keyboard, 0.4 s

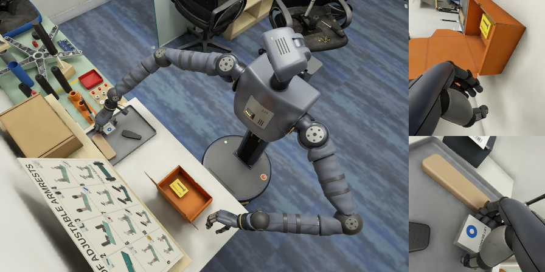R -436 1251 666, -1 100 -1, -69 -1 -72, 65, tips 15 7 124, 21 87 125, 4 87 125, -12 88 121, -28 90 109. L 131 1158 138, -49 74 -46, 71 4 -70, 23, tips 15 -28 124, 21 -66 125, 4 -66 126, -12 -67 122, -28 -70 110. Base. Camera 2015, 7 89 45, 100 -7 0

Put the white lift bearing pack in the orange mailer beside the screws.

R> x12 thumb 0 5 0 index 0 -7 0 middle 0 -5 0 ring 0 -6 0 little 0 -6 0
